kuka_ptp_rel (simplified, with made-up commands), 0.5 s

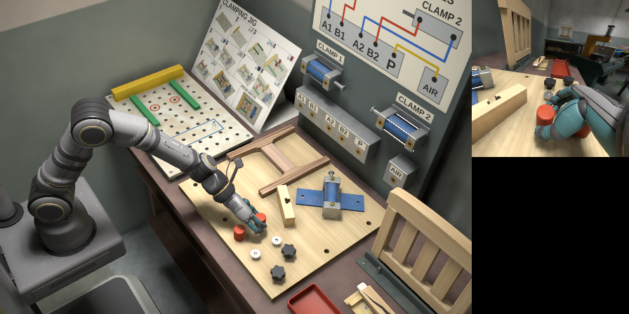R joints 25 26 3 112 -89 34 171, 501 -275 51, 58 -16 -80, -26 -96 0, 37, tips 12 14 104, 18 63 105, 3 64 105. Torso joints 441. Base. Camera 10 -872 1078, 40 58 -71, 82 -57 0

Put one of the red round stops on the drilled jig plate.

GRIP(25.9)
SET_thumb({thumb_x 0.2, thumb_y 0.9, thumb_z 0.1})
SET_index({index_x -1.0, index_y -2.9, index_z 0.2})
SET_middle({middle_x 0.1, middle_y -7.1, middle_z 0.0})
